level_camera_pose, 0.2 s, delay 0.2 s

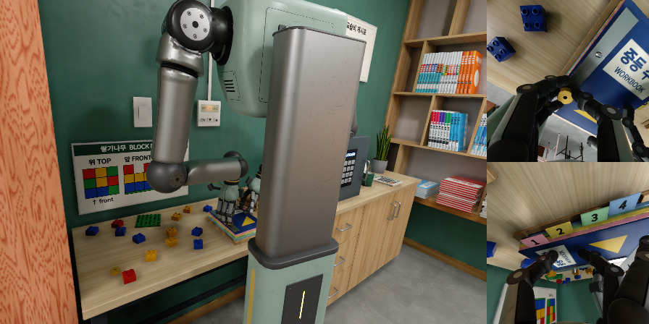R 34 476 998, -46 85 -25, 39 -6 -92, 31, tips 0 -25 144, 23 103 129, 0 24 147, -23 103 129. L -27 471 884, -2 100 -6, 40 6 92, 16, tips 0 14 144, 23 -5 142, 0 -20 147, -23 -13 145. Base. Camera 534, 2 26 97, 100 -7 0
R509619500454585475539494408031t500500500i500500500m500500500r500500500 L493618471498600494540506592016t500500500i500500500m500500500r500500500 B500500500

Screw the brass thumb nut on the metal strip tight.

R509620499455586474539493408033t500498501 L494618471495600498598505519001t500482491i500500501m500518494r500509497
